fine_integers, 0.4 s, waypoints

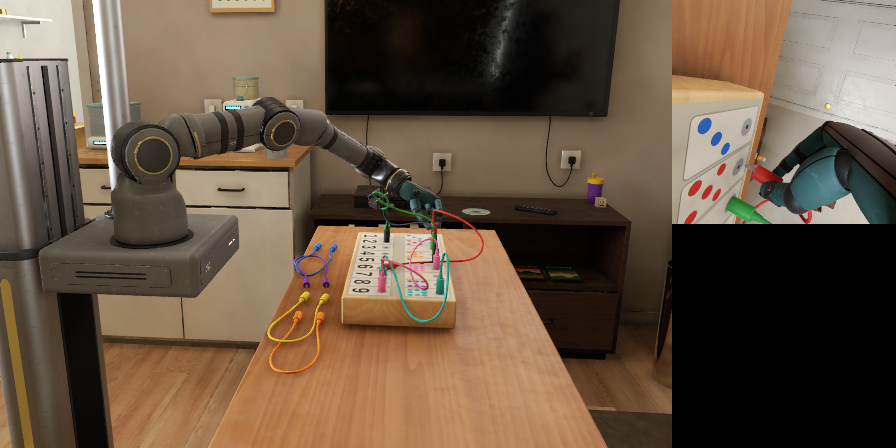R 591 296 98, 27 -76 -59, 94 34 0, 2, tips 16 28 104, 13 48 105, 5 38 52. Base. Camera 516 -1069 465, -10 96 -26, 99 11 0
59074,29637,9788,13111,18714,-6725,226,1584,2812,10448,1326,4820,10542,539,3775,5241,0,0,0

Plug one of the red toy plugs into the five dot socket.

59043,29630,9812,13112,18715,-6729,56,1674,4133,10026,1518,3508,10051,537,3782,5239,25,36,1
